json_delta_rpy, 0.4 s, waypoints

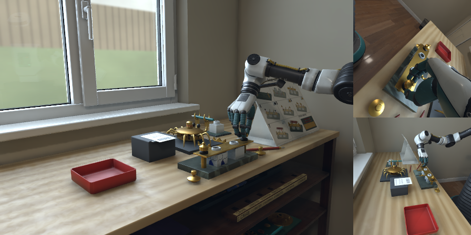R 466 -468 90, 0 0 -100, 38 92 0, 22, tips 16 29 124, 24 66 125, 6 65 125, -9 41 57, -22 41 51. Base. Camera 384 495 317, 32 -93 -18, -95 -32 -2

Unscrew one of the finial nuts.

{"arm": {"position": {"x": -2.3, "y": -1.1, "z": 0.8}, "rotation": {"roll": -0.5, "pitch": 0.0, "yaw": -39.2}, "grip": 0.29, "thumb": {"thumb_x": -0.2, "thumb_y": -3.3, "thumb_z": -0.2}, "index": {"index_x": 0.0, "index_y": 3.7, "index_z": 0.1}, "middle": {"middle_x": -0.2, "middle_y": 3.2, "middle_z": 0.1}, "ring": {"ring_x": 0.1, "ring_y": -0.2, "ring_z": 0.2}, "little": {"little_x": 0.8, "little_y": 0.1, "little_z": -0.4}}, "base": {"forward": 0.0, "left": -0.1, "turn_left": 0.0}}
